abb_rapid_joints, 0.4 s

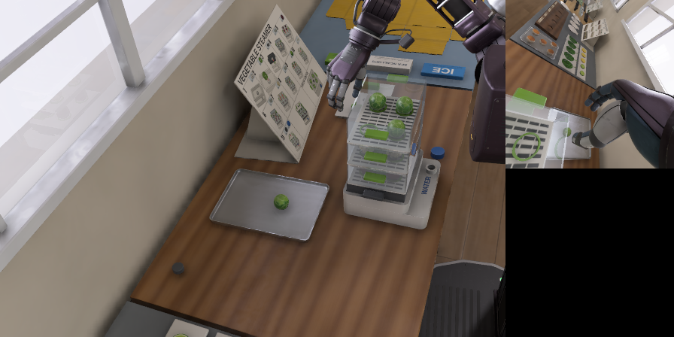R joints 133 19 -94 106 107 -56 31, 394 112 339, 11 -2 -99, 50 87 4, 45, tips 13 10 105, 20 68 105, 5 68 106, -8 34 55, -18 32 50. Torso joints 636. Base. Camera 234 1076 1057, 28 -68 -67, -95 -27 -13
MoveAbsJ [132.8,18.6,-94.4,106.1,106.7,-56.2,31.3], vmax, fine, tool0;
g_MoveTo 45.3;
Set_thumb [12.7,10.2,104.7];
Set_index [20.1,68.1,105.2];
Set_middle [5.3,68.2,105.6];
Set_ring [-7.9,33.6,54.9];
Set_little [-17.7,32.3,49.9];
Set_torso [635.8];
Set_base [0.0,0.0,0.0];

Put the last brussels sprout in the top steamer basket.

MoveAbsJ [114.2,19.6,-91.2,94.8,103.4,-46.6,-3.0], vmax, fine, tool0;
g_MoveTo 45.5;
Set_thumb [12.5,10.3,104.7];
Set_index [20.1,68.6,105.2];
Set_middle [5.3,68.0,105.5];
Set_little [-17.3,32.4,49.3];
